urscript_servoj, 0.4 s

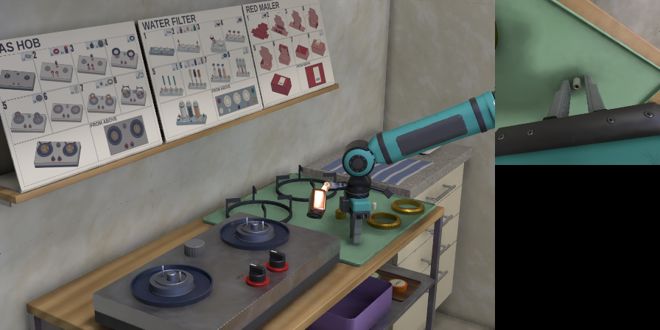R joints -20 1 113 0 66 -17, 607 195 24, 0 0 -100, -59 81 0, 24. Camera -75 1906 831, 49 -81 -31, -86 -51 0
servoj([-0.3443, 0.0224, 1.9716, -0.0022, 1.1456, -0.2887])
rq_move(200)

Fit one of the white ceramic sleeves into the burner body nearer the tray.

servoj([-0.3471, 0.0213, 1.9579, -0.0025, 1.1615, -0.2858])
rq_move(255)
